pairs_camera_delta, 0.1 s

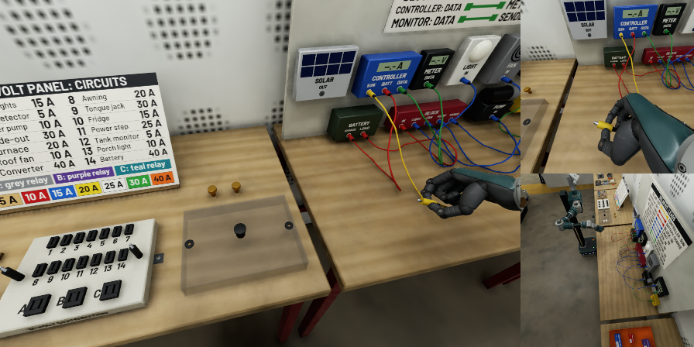R 345 66 469, -59 58 56, 15 -61 78, 1, tips 18 33 107, 19 55 108, 6 44 66, -10 40 59, -21 40 53. Base. Head -12 45. Camera 519, 0 -71 -71

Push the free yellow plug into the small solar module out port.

position x=-16 y=-39 z=+13 rotation rx=-2.5 ry=+5.8 rz=+7.3 grip=-1 thumb thumb_x=+0 thumb_y=+11 thumb_z=-7 index index_x=+3 index_y=-14 index_z=-8 middle middle_x=+0 middle_y=+0 middle_z=-3 ring ring_x=+0 ring_y=+1 ring_z=-2 little little_x=+0 little_y=+1 little_z=-2
